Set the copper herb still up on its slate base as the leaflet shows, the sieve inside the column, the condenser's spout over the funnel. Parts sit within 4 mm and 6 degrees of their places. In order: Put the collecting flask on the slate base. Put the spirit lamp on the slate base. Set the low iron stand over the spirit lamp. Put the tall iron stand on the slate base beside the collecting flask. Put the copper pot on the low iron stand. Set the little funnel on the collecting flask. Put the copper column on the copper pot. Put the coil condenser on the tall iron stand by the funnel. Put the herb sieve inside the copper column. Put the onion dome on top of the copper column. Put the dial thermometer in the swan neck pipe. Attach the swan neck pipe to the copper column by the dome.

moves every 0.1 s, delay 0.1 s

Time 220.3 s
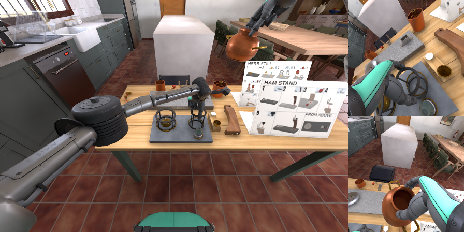C546 R575522397459591511527501596068t514504624i523587626m506587625r490543556l478542551e582517292 L529608365507599487498487401082t515501624i523406625m506402625r490460567l479461560e456549296 E500538

Li500499500m500506500
Lm500506500
Lm500505500
Lm500505500
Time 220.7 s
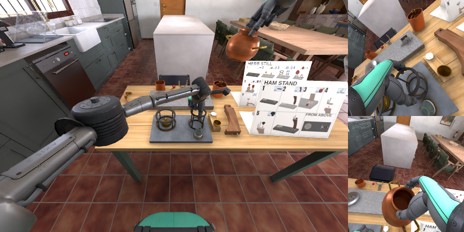C546 R575522397459591511527501596068t514504624i523587626m506587625r490543556l478542551e582517292 L529608365507599487498487401078t515501624i523405625m506410625r490460567l479461560e456549296 E500538

Lm500505500
Lm500505500
Lt500494501i500503501m500501500
Lt500487501i500506501m500502500r500499498l500500498
Lt500481501i500509501m500505500r500500497l501500497
Lt500481500i500509500m500507499
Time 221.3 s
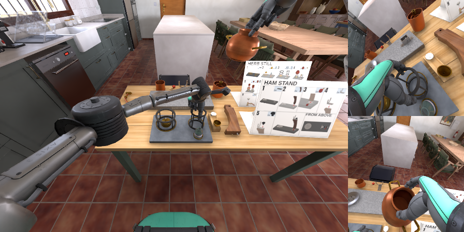C546 R575522397459591511527501596068t514504624i523587626m506587625r490543556l478542551e582517292 L529608365507599487498487401075t515499624i524406625m506413625r490460566l478461559e456549296 E500538

Lt501482500i499510500m500508499r500500497l501499497
Li499510501r500500497
Lr500500497l500500498
Lr500500497l500500498
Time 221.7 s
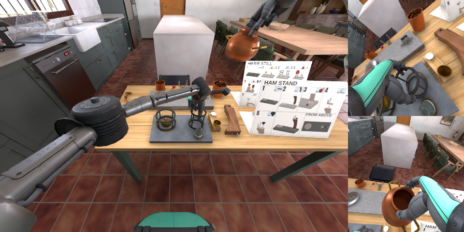C546 R575522397459591511527501596068t514504624i523587626m506587625r490543556l478542551e582517292 L529608365507599486499486401070t515497624i524407625m506415625r490460562l479460555e456549296 E500538

hold
Lm500506500r500499497l500499498
L500497499501500499500
L500497499502499499500
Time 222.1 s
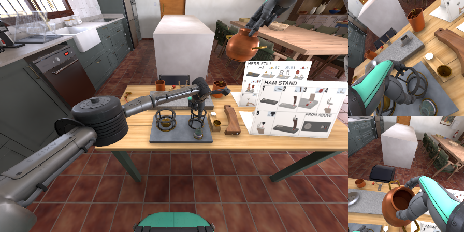C546 R575522397459591511527501596068t514504624i523587626m506587625r490543556l478542551e582517292 L529608365507599487498487401071t515497624i524406625m506415625r490460559l478460553e456549296 E500538

L499497498504499499500i499511501r500499498l500499498
L499497498505499499500
L499497499505499498500
L500498500505499498500t502484500r500499499
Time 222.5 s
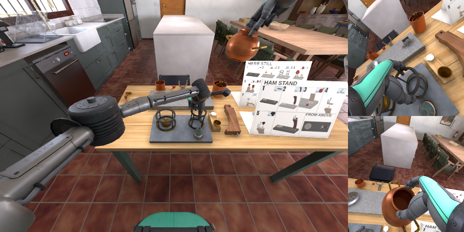C546 R575522397459591511527501596068t514504624i523587626m506587625r490543556l478542551e582517292 L529607365508599492500492400071t515497624i524407625m506415625r490459557l478459551e453549297 E500538

L500498500505498499500
hold
L500498499501500499500
hold
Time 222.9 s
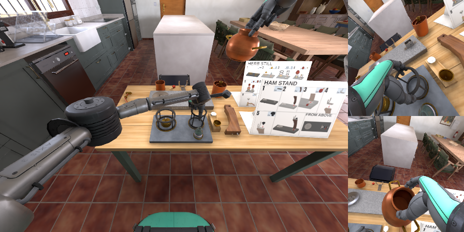C546 R575522397459591511527501596068t514504624i523587626m506587625r490543556l478542551e582517292 L529607365510599498502498400071t516497624i524407625m506416625r490458556l478458551e452550297 E500538

hold
hold
hold
L499499501501501499500
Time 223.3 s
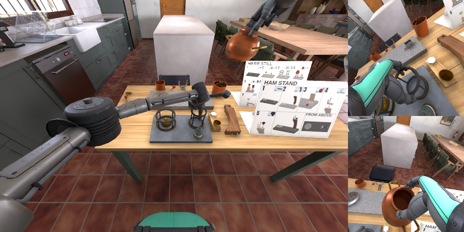C546 R575522397459591511527501596068t514504624i523587626m506587625r490543556l478542551e582517292 L529607365511599498501498400071t516497624i524407625m506416625r490458556l478458551e451550297 E500538

L499499501501501498500
L498501500
L499501499
L500502499
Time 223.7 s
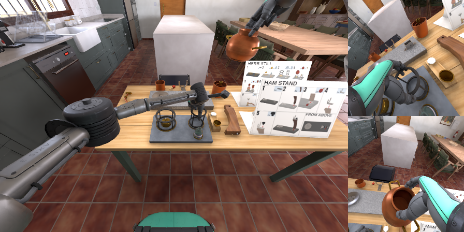C546 R575522397459591511527501596068t514504624i523587626m506587625r490543556l478542551e582517292 L529607366512599499500499400071t516497624i524407625m506416625r490458556l478458551e450551297 E500538

L500501499
L500501499
L499501499t500484500i498511501m501505499r499499500
L500501499
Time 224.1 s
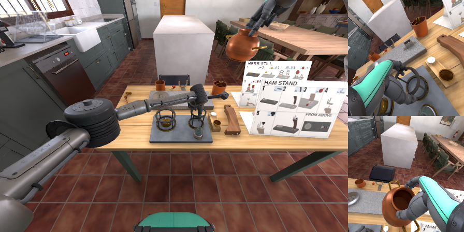C546 R575522397459591511527501596068t514504624i523587626m506587625r490543556l478542551e582517292 L529609366512599499500499400071t516497624i524407625m506416625r490458556l478458551e450551297 E500538

hold
L500500499
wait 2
Lt500488500i499508501m500503500
Lt500496500i500503500m500501500
Lt500501500i500499500m500499500
Lt500501500i500499500m500499500
Lt500502500i500498500m500498500
Lt500502500i500498500m500498500
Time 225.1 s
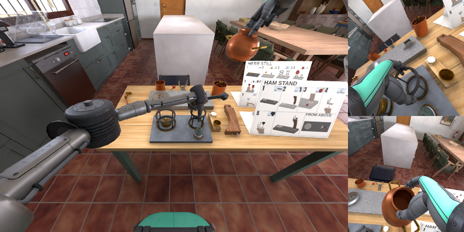C546 R575522397459591511527501596068t514504624i523587626m506587625r490543556l478542551e582517292 L529610366512599499500499400076t515499624i524404625m506414625r489457556l478458551e450552297 E500538

Lt500505500i500495500m500493500r500501501l500501501
Lt500510500i500490499m500484500r500500503
Lt500511499m500482500r500501504l500501504
Lr501503504
Lr500502506l501501506
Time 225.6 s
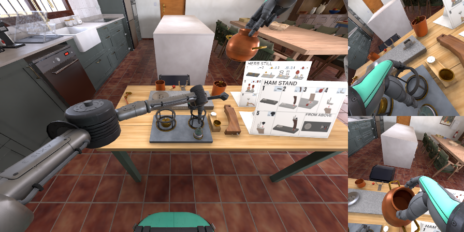C546 R575522397459591511527501596068t514504624i523587626m506587625r490543556l478542551e582517292 L529610366512599499500499400096t515510624i524394624m506397625r490458559l478460553e450552297 E500538

Li500501500r500501505
Ll501501504
Lr500500502
hold
hold
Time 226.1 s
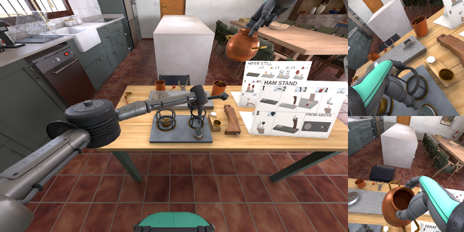C546 R575522397459591511527501596068t514504624i523587626m506587625r490543556l478542551e582517292 L529610366512599499500499400096t515512623i524394624m506394625r490460565l479461559e450552297 E500538

R488506495500502500500 L499483500
R474514490500504499500 L497467499
R464522486500506499500 L484464498501498498500e476484506
R459524485500506500500 L468471497501496495500e459489504
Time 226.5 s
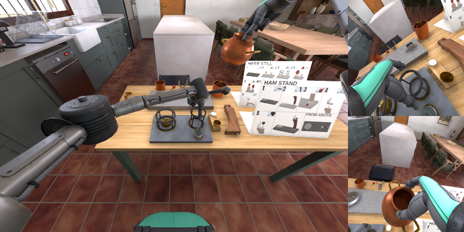C546 R568526394461591512531500595068t515504624i523587626m506587625r490543556l478542551e586523291 L528601366513599499501499400096t515512623i524394624m506394625r490460566l479461559e449549297 E500538

R456526484499506500500 L453484496500496494500e447497498
R456525484499506499500 L445494495500496494500e443502492
R457525484499507499500 L442501494500496494500e442504487
R457526484499507500500 L443501494500496494500
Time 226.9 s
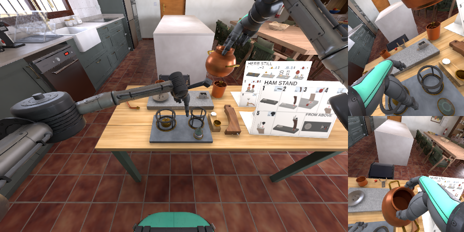C546 R551538388463592516540500592068t515504624i523587626m506587625r490543556l478542551e591534290 L508595364521598502507501400096t515512623i524394624m506394625r490460566l479461559e429547297 E500538

R457525484499506500500 L443501494499495494500
R458526485499506499500 L443501494499495494500
R458526485499507499500 L443501494500496494500e454499472
R457525484499507499500 L444500495500496494500e457496470
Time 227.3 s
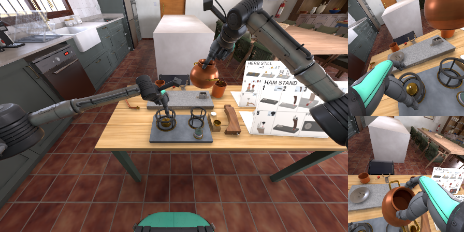C546 R532550382466592519549501587068t515504624i523587626m506587625r490543556l478542551e588541291 L485595362529596505514500401096t515512623i524394624m506394625r490460566l479461559e406549288 E500538

R457525484499506499500e481508508 L444500495500496494500e460496467
R458526485499506499500e479508508 L444501495500496494500e464496466
R458526485499507499500e475509508 L447500495501496495500e469494467
R458526484499507499500e472510507 L452500495500496495500
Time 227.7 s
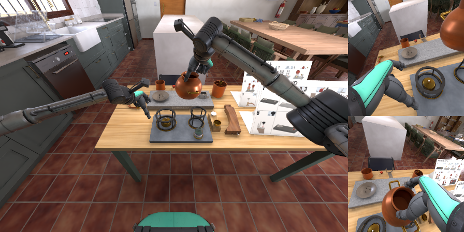C546 R515562376469593521558501582068t515504624i523587626m506587625r490543556l478542551e580545294 L461595360537593508520500402096t515512623i524394624m506394625r490460566l479461559e389547274 E500538

R458525484500506499500e469510507 L462500496500497496500
R459524485500506499500e467509506 L472500497500498497500
R461524486499506499500e467508504 L485500498500499499500
R465520488499506500500e469506503 L495499500500499500500
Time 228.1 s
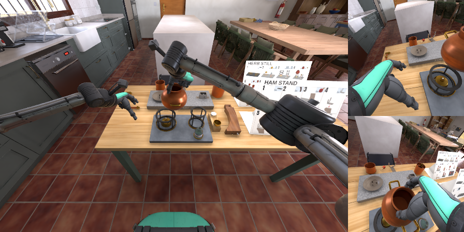C546 R497574369473593523565500576068t515504624i523587626m506587625r490543556l478542551e567549297 L446595359541590510524499403096t515512623i524394624m506394625r490460566l479461559e380545263 E500538

R473516489500505500500
R480512492500503500500
R490505495
R497500498
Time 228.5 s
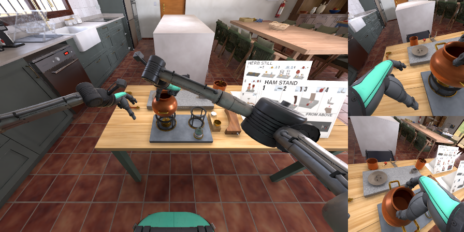C546 R486581366475594524570501571068t515504624i523587626m506587625r490543556l478542551e556552298 L446595359541591510524500403096t515512623i524394624m506394625r490460566l479461559e380544262 E500538

R500498499500500500500
hold
hold
Rt502535495
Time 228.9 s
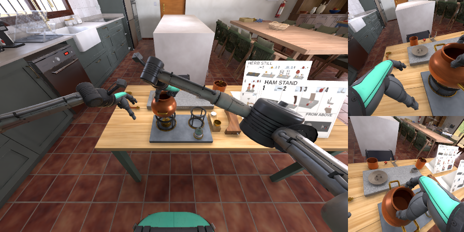C546 R486581365475594524570501571068t515504624i523587626m506587625r490543556l478542551e555552298 L446595359541591510524500403096t515512623i524394624m506394625r490460566l479461559e380544262 E500538

R501501499
R503508498501499499500
R504510497
R502505498
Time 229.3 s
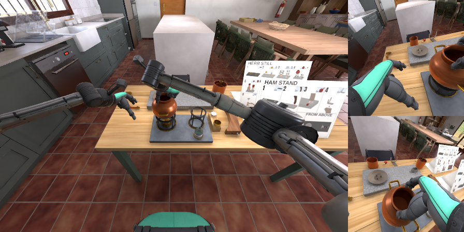C546 R486584365475594524569500572068t514504624i523587626m506587625r490543556l478542551e555553297 L446595359541591510524500403096t515512623i524394624m506394625r490460566l479461559e380544262 E500538

L500499499
hold
hold
R501499499500500499500
R501501499
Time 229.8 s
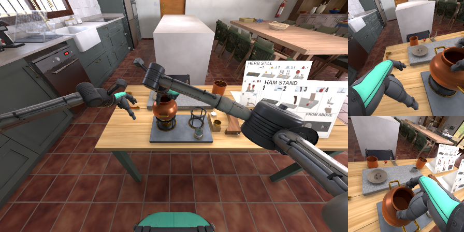C546 R486584365475594524569499572068t514504624i523587626m506587625r490543556l478542551e556554297 L446595359541591510524500403096t515512623i524394624m506394625r490460566l479461559e380544262 E500538

R500502500
R500502500
R500502499
R500501499
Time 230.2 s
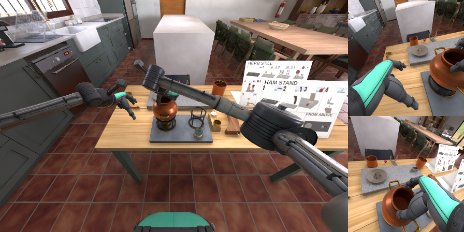C546 R487586365476594524569499572068t514504624i523587626m506587625r490543556l478542551e556554297 L446595359541591510524500403096t515512623i524394624m506394625r490460566l479461559e380544262 E500538

R500501499
R501501499
R501502499
R500501500
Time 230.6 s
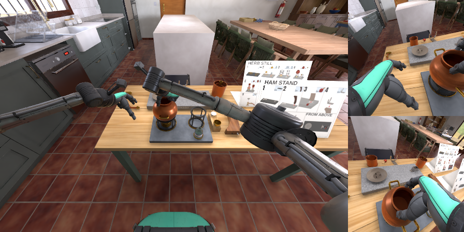C546 R487587365476594524569499572068t514504624i523587626m506587625r490543556l478542551e556555297 L446595359541591510524500403096t515512623i524394624m506394625r490460566l479461559e380544262 E500538

R500501500
R500501499
hold
R500498499
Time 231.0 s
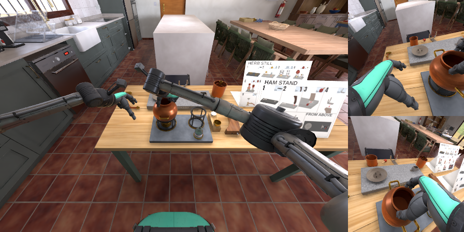C546 R487588365476594525569499572068t514504624i523587626m506587625r490543556l478542551e556556297 L446595359541591510524500403096t515512623i524394624m506394625r490460566l479461559e380544262 E500538

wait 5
Rt503534496i498482498
R500499499t501516500i499491500m500493499
Rt500499500i501500500m500500501
Ri500501500m500501500
Rt500499500i500502500m500502500
Rt500499500i500502500m500502499
Rt500498500i500503500m500503500
R501500500t500493500i500509500m500509500r500500503l500499501
Rt500491500m500511500r500498506l501498505
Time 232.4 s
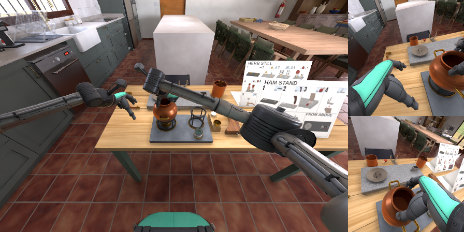C546 R486588365476594524569499572075t514500624i523591626m506590625r490543556l478542551e556556297 L446595359541591510524500403096t515512623i524394624m506394625r490460566l479461559e380544262 E500538

Ri500508500r500499504l500498504
Rt501498500r500498505l501498506
Rr500498503
Rr500498503l501499504
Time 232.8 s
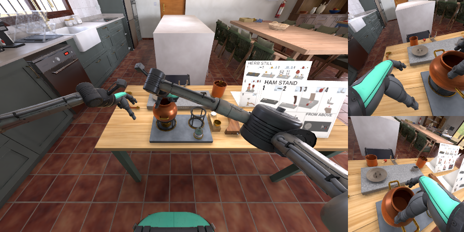C546 R487588365476594524569499572095t514491624i524601626m506601625r490542561l478540555e556556297 L446595359541591510524500403096t515512623i524394624m506394625r490460566l479461559e380544262 E500538

R500495500r500500502
R500488500r500500502
R500484499
R500485499
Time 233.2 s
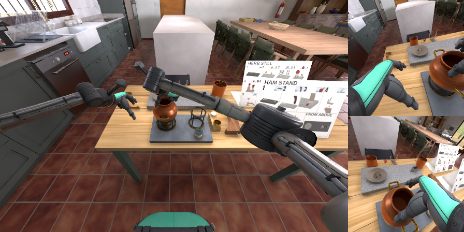C546 R487586365476594524570499572094t515492624i523601626m506601625r490540565l479539559e556555297 L446595359541591510524500403096t515512623i524394624m506394625r490460566l479461559e380544262 E500538

R500490500
R499495500
hold
hold
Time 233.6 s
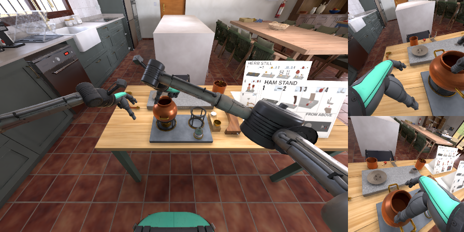C546 R487582365476594524569499572094t515492624i523601626m506601625r490540566l479539559e555553297 L446595359541591510524500403096t515512623i524394624m506394625r490460566l479461559e380544263 E500538

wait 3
R500500500
hold
R500500500
R500500500
hold
hold
Rt500499500i499501500m499492500
Rt500498499i496502499m498468492
Rt500497499i493503498m499448469
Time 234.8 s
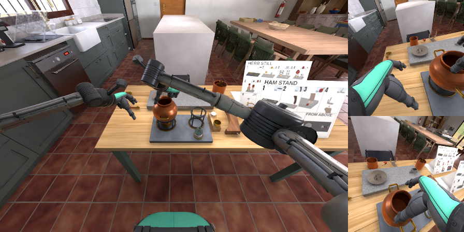C546 R486582365476594524569499572092t515492624i523602626m506596625r490540566l479539559e555553297 L446595359541591510524500403096t515512623i524394624m506394625r490460566l479461559e380544262 E500538

Rt500497499i493504498m501454454
Rm502476459
hold
hold
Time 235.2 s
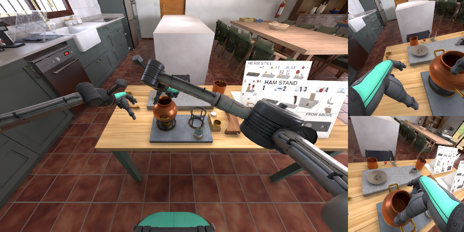C546 R486582365476594524569499572070t515489623i515603625m506544578r490540566l479539559e555553297 L446595359541591510524500403096t515512623i524394624m506394625r490460566l479461559e380544262 E500538

Ri500503499
hold
hold
hold
R501498499t500502501i500498501
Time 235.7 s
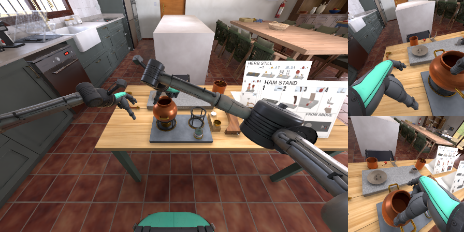C546 R486582365476594524569499572071t515488623i515605624m507544575r490540566l479539559e555553297 L446595359541591510524500403096t515512623i524394624m506394625r490460566l479461559e380544262 E500538

R508489496501500500500
R516482491501500501500t500505501
R529493484501500501500t500505501i500496501
R539510478501500501500t500513503i500487503m500500498r500500499l500501499e545511489
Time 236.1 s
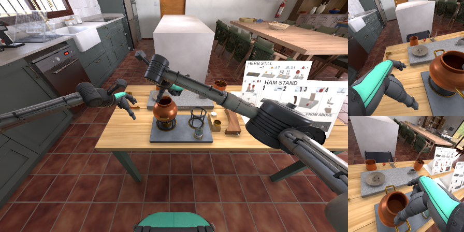C546 R491577363475593526569499572067t515491624i515603624m507544575r490540566l479539559e559553297 L446595359541591510524500403096t515512623i524394624m506394625r490460566l479461559e380544262 E500538

R545518476501500501500t500504501i500495501m499500500r500500501l500501500e550513483
R545520476500500502500t500508502i500491502m500500498r500500499l500500499e550513479
R545521478500500502500t500495499i500503499m500500501r500500501l500500501e548512475
R546522481501500501500t500500499i500499499e547509471
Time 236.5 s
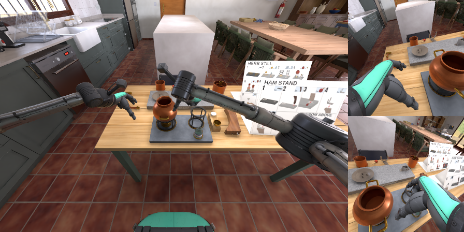C546 R509585353473592527569499572053t515500626i515593627m506544573r490540565l479539559e579558291 L446595359541591510524500403096t515512623i524394624m506394625r490460566l479461559e380544262 E500538

R547522487501500501500t500502498i500502498e545504469
R548524492t500507499i500499499e541501467
R548525499500500501500t500501499i500496500e537498467
R547524505501500502500t500503500i500494500e532495469
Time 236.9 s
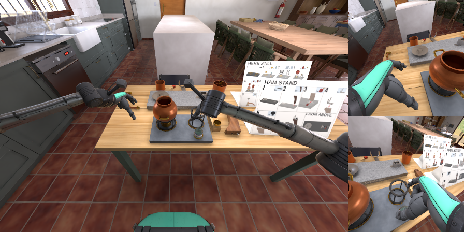C546 R529595348472592528569499572051t515503625i515594625m506544574r490540566l479539560e598561278 L446595359541591510524500403096t515512623i524394624m506394625r490460566l479461559e380545263 E500538

R546525510t500504500e526495473
R544524515501500501500i500495500e520495477
R541522517501500501500t500504500e514495482
R536520516501500501500t500506500i500491500m500500499r500500499l500500499e510497487
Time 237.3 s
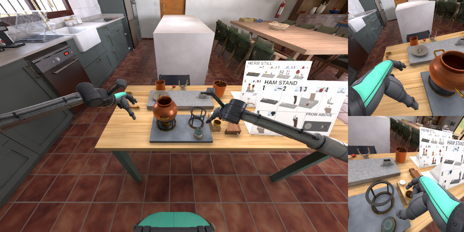C546 R548605353470591529569500572044t515506625i515587625m506544574r490540566l479539560e610558266 L446595359541591510524500403096t515512623i524394624m506394625r490460566l479461559e380544262 E500538

R529516514t500501500i500499500m499500500r499500500l501500500e507498491
R522512510501501501500t500506500i500493500m500500499r500500499l500500499
R512505506t500498500i500504500m500500501r500500501l500500501
hold
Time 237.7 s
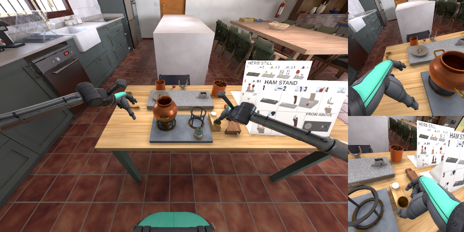C546 R560611359468590530570500572036t515511625i515581626m506544574r490540566l479539559e613557262 L446595359541591510524500403096t515512623i524394624m506394625r490460566l479461559e380544262 E500538

hold
hold
R499513500
R500524501m500500499
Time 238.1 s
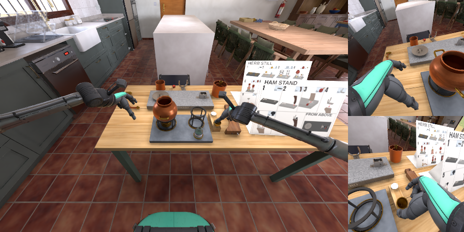C546 R560612359469590531570500572042t515508625i515586625m506544575r490540567l478539560e613557262 L446595359541591510524500403096t515512623i524394624m506394625r490460566l479461559e380544262 E500538

R500526501500499500500
R500519501
R500511499
hold
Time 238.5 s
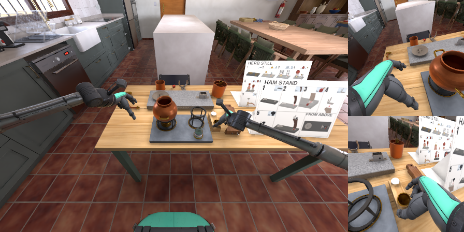C546 R560622359468590530569500572042t515507625i515586625m506544574r490540567l478539560e611561262 L446595359541591510524500403096t515512623i524394624m506394625r490460566l479461559e380544262 E500538

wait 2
Rt500501500i500497500
Rt500504500i500495500
hold
Ri500495500
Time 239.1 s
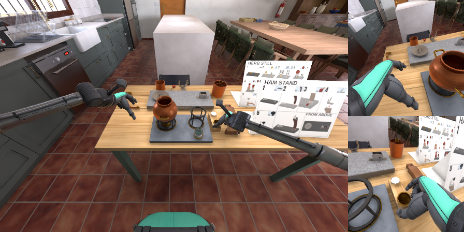C546 R560622359468590531569500572038t515509625i515582625m506544574r490540567l478539560e611561262 L446595359541591510524500403096t515512623i524394624m506394625r490460566l479461559e380544262 E500538

Rt500503500i500495500
Rt500503500i500495500
Rt500503500i500495500
R500500500t500504500i500495500
Rt500504500i500495500
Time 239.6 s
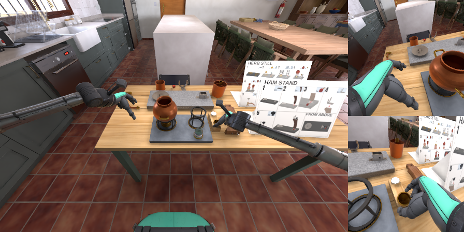C546 R560622359468590531569500572031t515513625i515576625m506544574r490540567l478539560e611561262 L446595359541591510524500403096t515512623i524394624m506394625r490460566l479461559e380544262 E500538

Rt500504500i500495500
Rt500505500i500495500
Rt500505500i500495500
Rt500502499i500498499r500500499
Rt500506499i500494499m500500499r500500498l501500498
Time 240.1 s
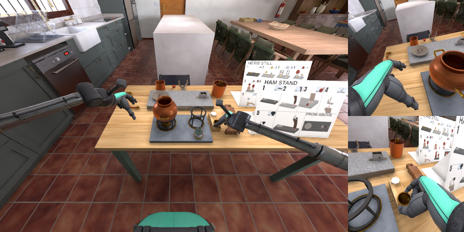C546 R560622359468590531569500572024t515518625i515570626m506544574r490540567l478539560e611561262 L446595359541591510524500403096t515512623i524394624m506394625r490460566l479461559e380544262 E500538

Rt501510498i501490497m500500497r500500497
Ri501490498r500500497l501500497
Rt501511499i501489498m500500497r500500497
Ri501490498m500500497r500500497l501500497
Rm500500497r500500497
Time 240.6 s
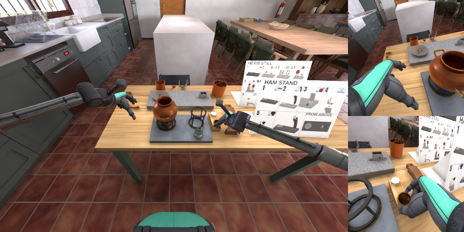C546 R560622359468590531569500572023t515519624i515569625m506544571r490540563l479539557e611561262 L446595359541591510524500403096t515512623i524394624m506394625r490460566l479461559e380544262 E500538

Rt500511498m500500497r500500497l500500498
Rm500500497r500500497l500500498
R500497500
R500483500m500500497r500501498l500501498
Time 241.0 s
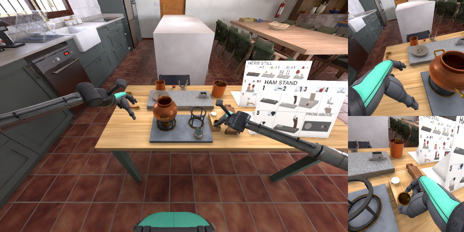C546 R560622359468590531569500572022t515519625i515569625m506544567r490540560l479540554e611561262 L446595359541591510524500403096t515512623i524394624m506394625r490460566l479461559e380544262 E500538

R498467499
R491456495e505485502
R481455489m500501498r499501499l500501498e502487505
R467467482e496495509
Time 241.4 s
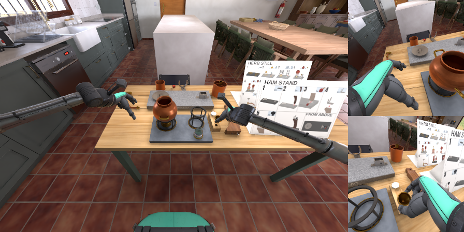C546 R558610358468590531569500572022t515519624i515569625m506544564r491541558l479540553e613558262 L446595359541591510524500403096t515512623i524394624m506394625r490460566l479461559e380544262 E500538

R457482477
R455493476r500501499
R458498478
R466500482
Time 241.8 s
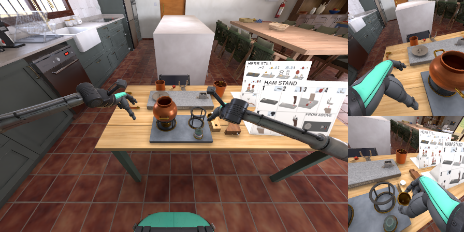C546 R543601350468590531569500572023t515519624i515569625m506545563r490541557l478541551e610559266 L446595359541591510524500403096t515512623i524394624m506394625r490460566l479461559e380544263 E500538

R475500486
R487500492
hold
hold
